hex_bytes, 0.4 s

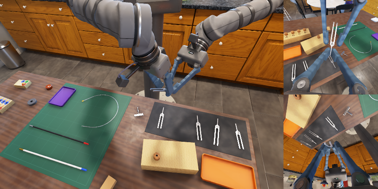R 57 363 352, 33 93 18, -68 10 73, 28. L 86 391 374, -58 54 -61, -68 10 73, 3. Camera 557, -4 74 67, 100 5 0

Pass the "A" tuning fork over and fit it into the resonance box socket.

7FD7FB80E8067E7800FFF800800800800800800FFF
